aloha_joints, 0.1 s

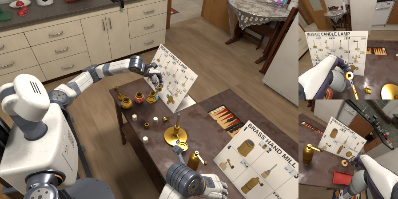R joints 78 48 -43 98 61 -99 34, 600 -291 311, 0 0 -100, 100 0 0, 96, tips 15 -12 123, 21 106 124, 4 106 125, -13 107 122, -28 104 102. L joints 58 60 -37 105 53 -88 85, 609 354 225, 25 -39 -89, -69 -71 11, 18, tips 15 -30 124, 24 -62 125, 6 -64 125, -10 -43 56, -22 -42 50. Torso joints 584. Base. Camera 360 -503 1044, 15 68 -72, 98 -21 0
[1.014, 1.048, -0.654, 1.831, 0.924, -1.532, 1.492, 0.19, 0.015, -0.030, 0.124, 0.024, -0.062, 0.125, 0.006, -0.064, 0.125, -0.010, -0.043, 0.056, -0.022, -0.042, 0.050, 1.358, 0.845, -0.751, 1.716, 1.057, -1.735, 0.598, 1.00, 0.015, -0.012, 0.123, 0.021, 0.106, 0.124, 0.004, 0.106, 0.125, -0.013, 0.107, 0.122, -0.028, 0.104, 0.102, 0.584, 0.000, 0.000, 0.000]

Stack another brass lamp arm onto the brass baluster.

[1.094, 0.927, -0.675, 1.786, 0.963, -1.552, 1.375, 0.04, 0.019, -0.054, 0.116, 0.022, -0.051, 0.121, 0.006, -0.052, 0.120, -0.010, -0.043, 0.055, -0.021, -0.042, 0.050, 1.357, 0.846, -0.750, 1.717, 1.058, -1.734, 0.599, 1.00, 0.015, -0.012, 0.123, 0.021, 0.106, 0.124, 0.004, 0.106, 0.125, -0.013, 0.107, 0.122, -0.028, 0.104, 0.102, 0.584, 0.000, 0.000, 0.000]
